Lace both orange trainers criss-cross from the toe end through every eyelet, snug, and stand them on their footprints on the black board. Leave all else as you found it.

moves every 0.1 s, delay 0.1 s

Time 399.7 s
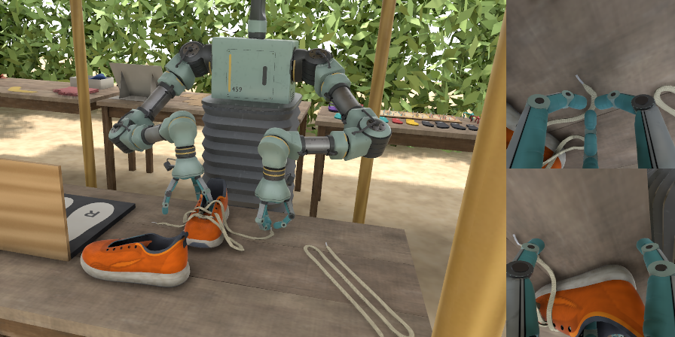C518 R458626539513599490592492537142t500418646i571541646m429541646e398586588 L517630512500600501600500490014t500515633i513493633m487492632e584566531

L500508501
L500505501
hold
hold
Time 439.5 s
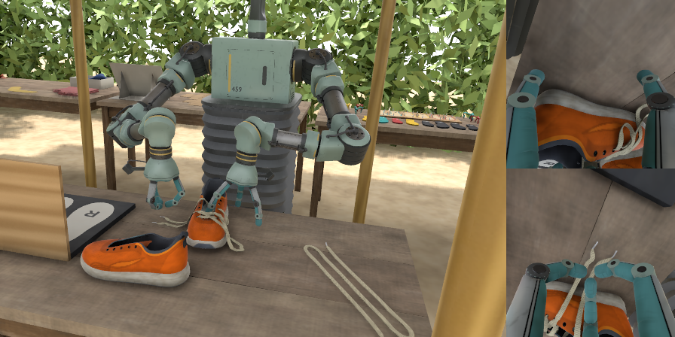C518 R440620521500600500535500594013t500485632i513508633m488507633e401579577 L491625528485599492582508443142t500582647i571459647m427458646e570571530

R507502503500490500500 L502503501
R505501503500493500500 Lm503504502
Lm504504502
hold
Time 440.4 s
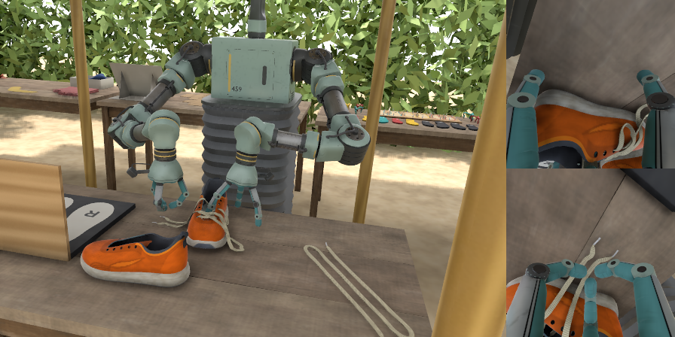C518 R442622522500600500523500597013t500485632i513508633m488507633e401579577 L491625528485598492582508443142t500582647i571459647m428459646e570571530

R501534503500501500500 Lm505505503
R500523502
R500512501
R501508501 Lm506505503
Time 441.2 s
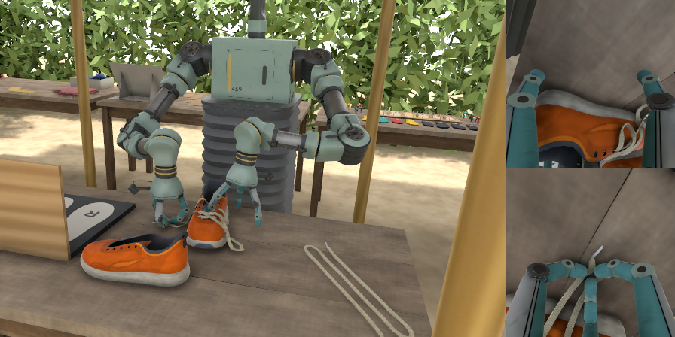C518 R442634523500600501524499597013t500485632i513508633m488507633e406588582 L491625528485598492582508443142t500582647i571459647m428459646e570571530

hold
Rt500504500i496498500m504498500
Rt500505500
Ri496497500m505497500
Rt500504501i496497500m505497500
Rt500504501i496497500m505497500
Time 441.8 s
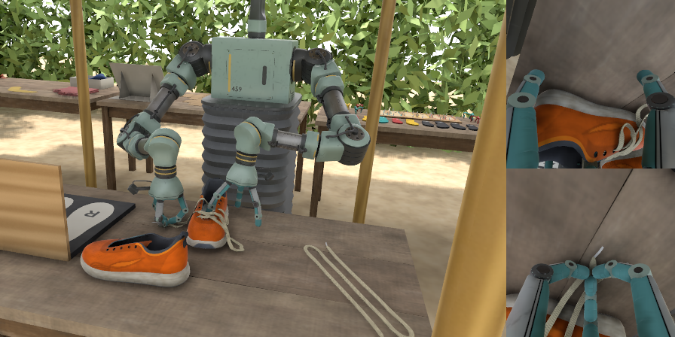C518 R442634523500600501524499597005t500490632i510506633m491505633e406588581 L491625528485598492582508443142t500582647i571459647m429459646e570571530

R501499501t500505500i495498500m505497500
Rt500506499i495497499m505497499
R501500501t500504499i494497499m504498499 Lm507505504
Rt500501498i496498498m502499498
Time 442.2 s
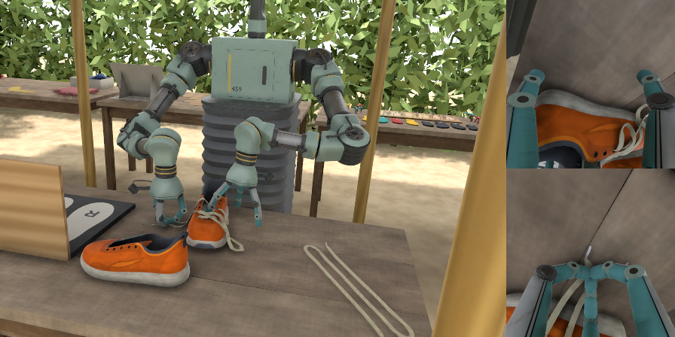C518 R442634523500600500524500597000t500493634i507504634m494504635e406587581 L491625528485598492582508443142t500582647i571459647m429459646e570571530

Rt500505496i495497495m506496495
Rt500507495i492496493m509495493
R501500501i492496494
Lm507505503
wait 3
R501486500500510500500
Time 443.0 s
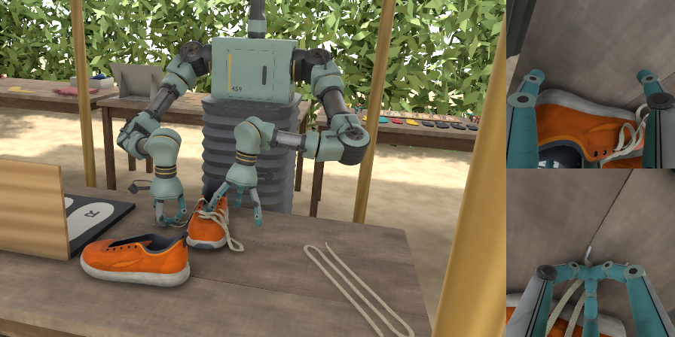C518 R442634523500600500524500597000t500493634i506504634m494504635e406587581 L491625528485598492582508443142t500582647i571459647m429459647e570571530

R501472497500520500500
R502455488500529501500 L503503501m506505503
R503447480500531501500m509494493
R504440472500531500500
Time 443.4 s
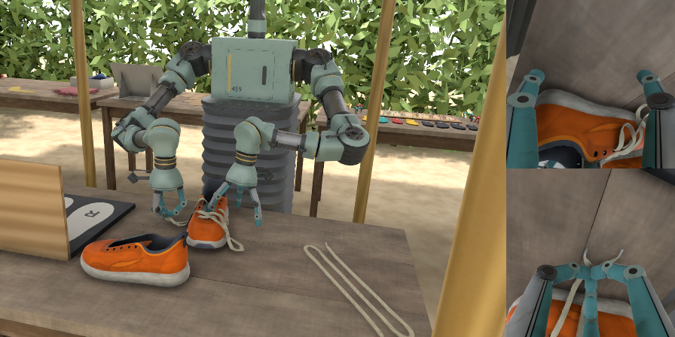C518 R442625521500600500545500589000t500493634i506504634m494504635e403582578 L491625528485598492582508443142t500582647i571459647m429459647e570571530

R504437468500531500500e500447461
R505435467500531500500e505444461
R504435467500531500500e507442464 Lm506505502
R499435470500531500500e504441471
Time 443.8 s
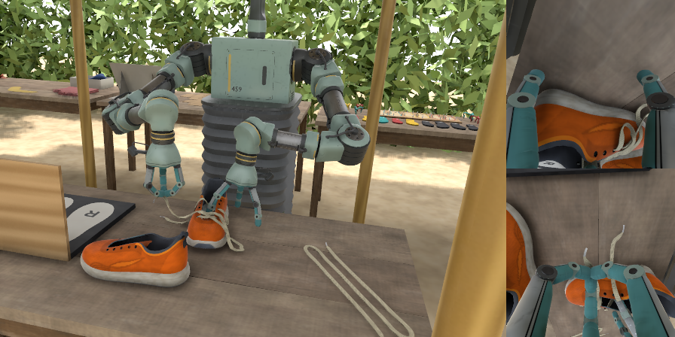C518 R443604510500600500574500567000t500493634i506504634m494504635e402565565 L491625528485598492582508443142t500582647i571459647m429459647e570571530

R491436475500531500500e501440477
R480436482500531500500e494444487 Lm505506503
R470437488500531500500
R464438491500531500500
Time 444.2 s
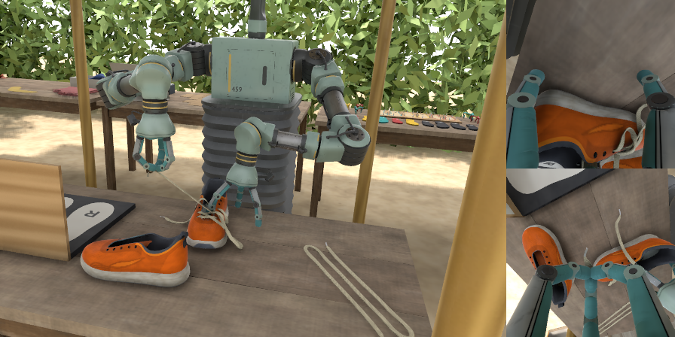C518 R439583501500600500593500536000t500493634i506504634m494504635e401544557 L491625528484598492582508443142t500582647i571459647m429458646e570571530

R462438492500531500500
R462438492500531500500
R462438493500531500500 Lm507506504
R462438493500531500500
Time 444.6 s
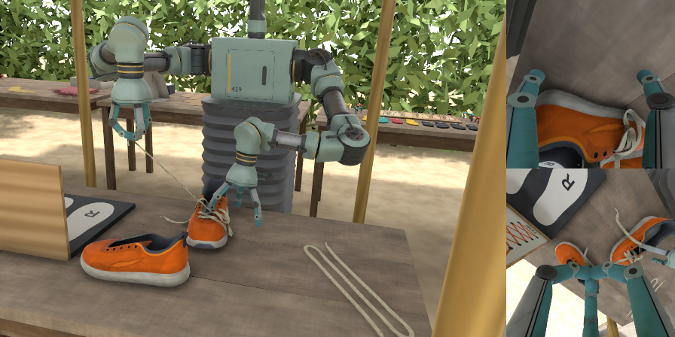C518 R426562498500600501600500500000t500493634i506504634m494504635e396525558 L491625528485598492582508443142t500582647i571459647m428459646e570571530

R462438493500531500500
R462438493500531501500
R464441493500529501500
R475457496499520501500
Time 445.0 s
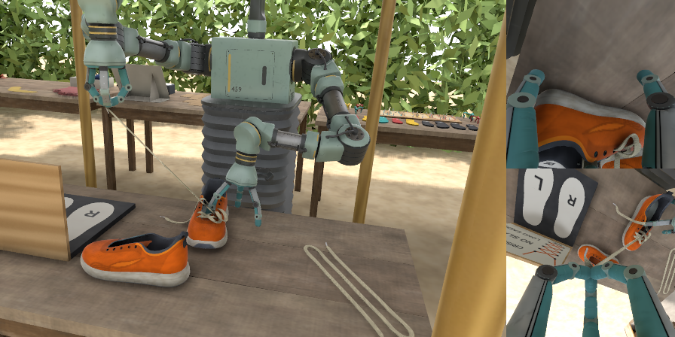C518 R413542496500600501593500464000t500493634i506504634m494504635e396507560 L491625528485598492582508443142t500582647i571459647m429459647e570571530

hold
Lm506505503
R501498501500501500500
hold
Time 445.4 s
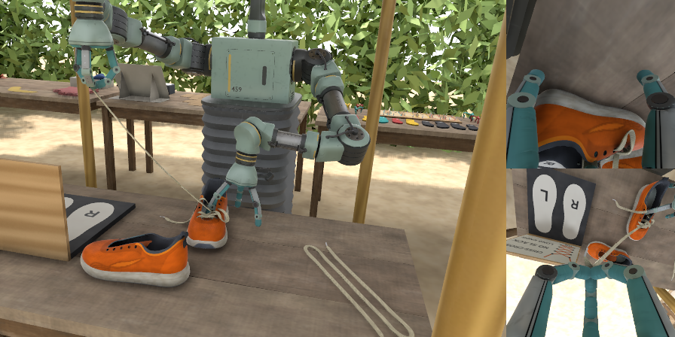C518 R408534495500600500588500452000t500493634i506504634m494504635e398499561 L491625528485598492582508443142t500582647i571459647m429459647e570571530

hold
R502499501
hold
R501498501
R500497501
R499495501
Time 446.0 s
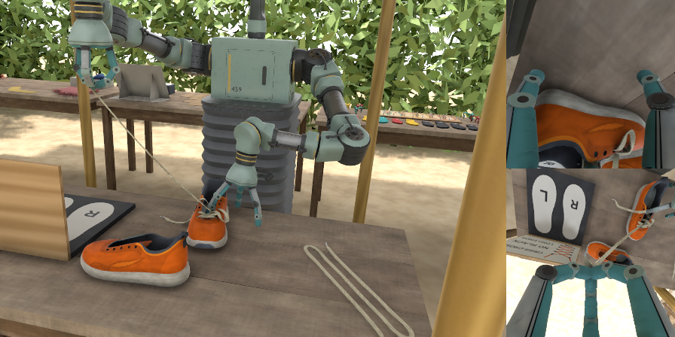C518 R408534495500600500588500452000t500493634i506504634m494504635e399499561 L491625528485598492582508443142t500582647i571459647m429459647e570571530

R499495500
R498495500
R498495500
R498494501
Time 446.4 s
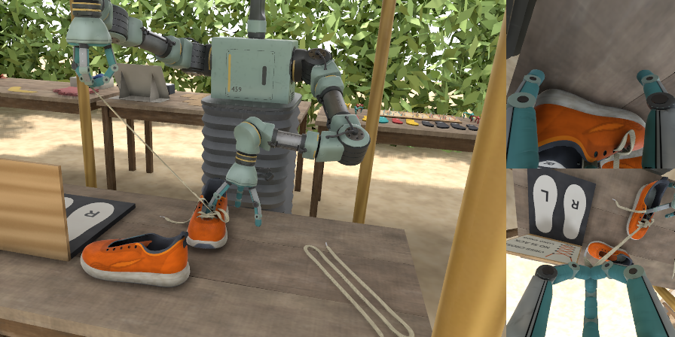C518 R407533495500600500588500452000t500493634i506504634m494504635e399498561 L491625528485598492582508443142t500582647i571459647m429459647e570571530

R498494501
R498494501
R498495501
R498494501
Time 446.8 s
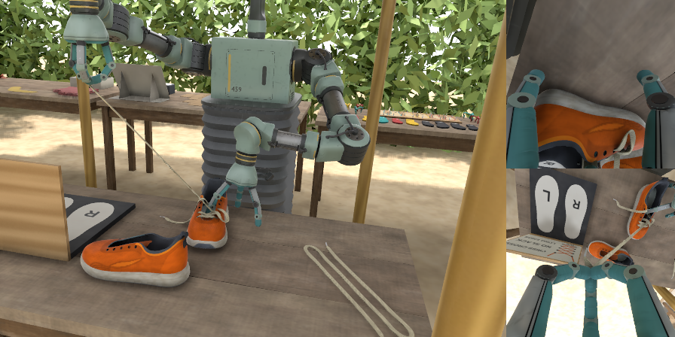C518 R406531495500600500588500452000t500493634i506504634m494504635e400497561 L491625528485598492582508443142t500582647i571459647m429459647e570571530

R498494501
R498494501
R498494501
R498494500
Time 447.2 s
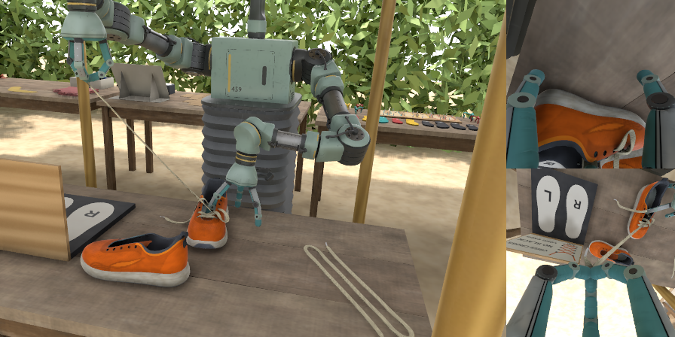C518 R404530494500600500588500452000t500493634i506504634m495504635e401496560 L491625528485598492582508443142t500582647i571459647m429459647e570571530

R498494500 Lm506505502
R498494500
R499494501
R498494501 Lm506504503
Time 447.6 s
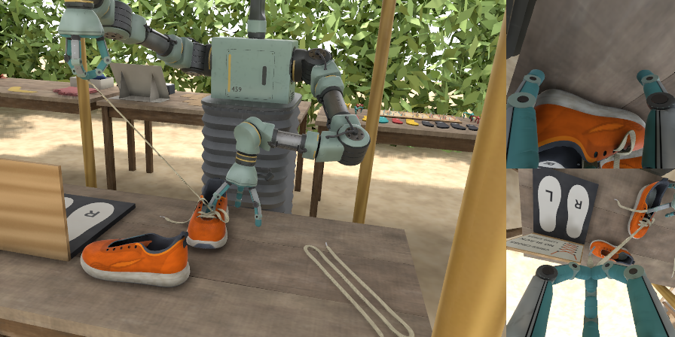C518 R403529494501600500588500452000t500493634i506504634m496503635e402495560 L491625528485598492582508443142t500582647i571459647m429459646e570571530

R497494502
R501499502 L501499501500500500500
R502500503 Lm506506504
L501499501
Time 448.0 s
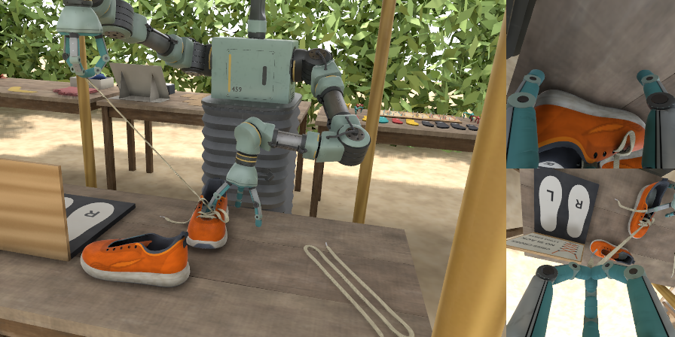C518 R403528494500600500588500452000t500494634i506504634m495503635e403495559 L491625528484598492582508443142t500582647i571459647m429458646e570571530

Lm506505503
hold
hold
Lm504503502
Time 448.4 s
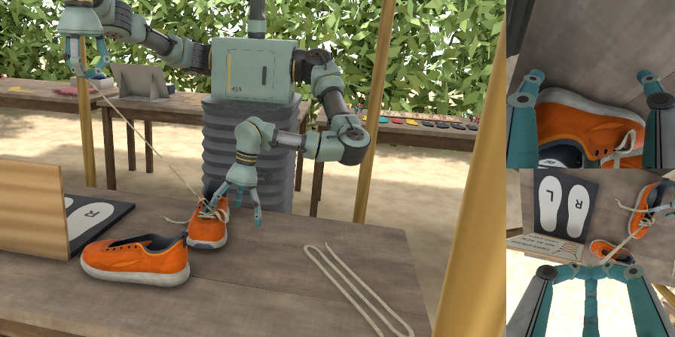C518 R403528494500600500588500452000t500494634i506504634m495503635e402495560 L491625528484598492581508443142t500582647i571459647m431461648e570571530

hold
Lm503502501
hold
Lm503501501
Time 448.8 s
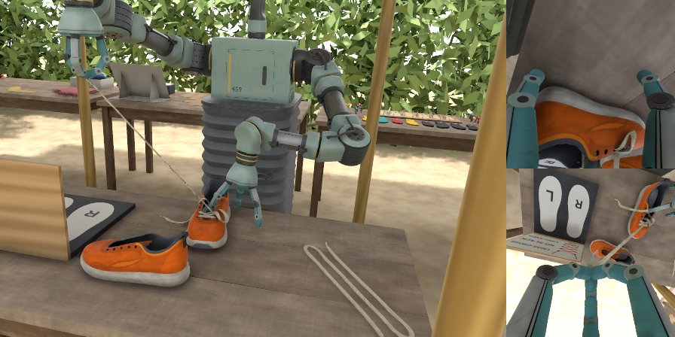C518 R403528494500600500588500452000t500493634i506504634m495503635e402495560 L491625528484598492581509443142t500582647i571459647m431461648e571571531

R501505503500502500500 L501498501m502501501
R501524505500507500500 L501491501
R501545508500512499500 L501484501m502501501
R501559509501516499500 L500479501
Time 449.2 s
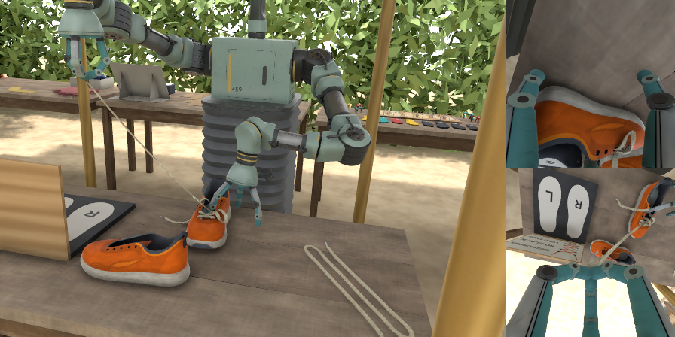C518 R403530494500600500587500450000t500493634i506504634m495503635e401496560 L491624528484598492582509443142t500582647i571459647m430460647e570571530

R501563510501518498500 L500475501m501500500
R501563509501518498500 L500467501
R502562510500518498500 L501459502
R504561510500518499500 L501454501m499499500
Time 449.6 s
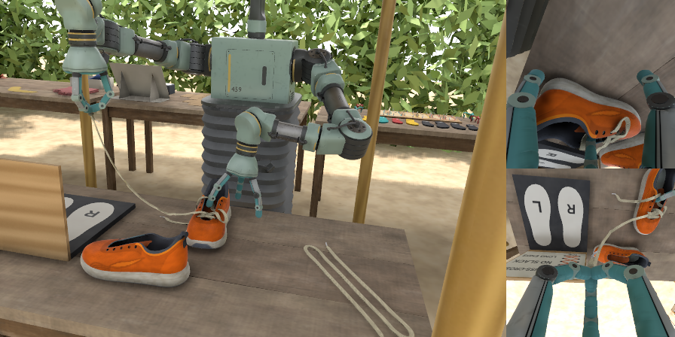C518 R403551497502600501575499434000t500493634i506504634m495503635e391509564 L491617528484598492582508443142t500582647i571459647m431460647e570565527

R508559510501518499500 L500457507500498499500m498499499
R514557510501518499500 L498469525502493497500e484471487
R522553511501518499500 L495482546504487496500
R531549513501518499500 L494491559505483494500
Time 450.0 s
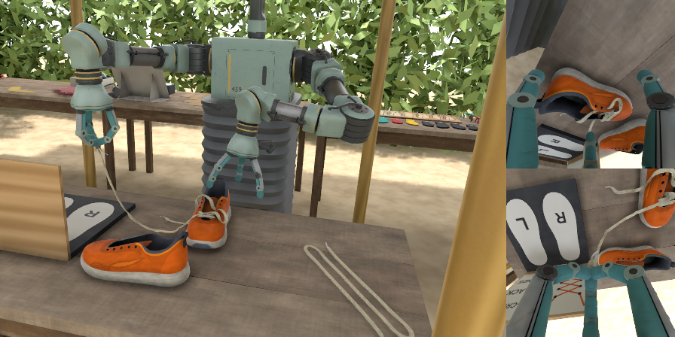C518 R405572499503600501559499420000t500493634i506504634m495503635e385521567 L491603530486599492583508445142t500582647i571459647m430459647e568552522

R538545513501518498500 L495494557504484494500
R544542514501518498500 L497496539503489496500
R548540514501518498500
R551536514501518499500
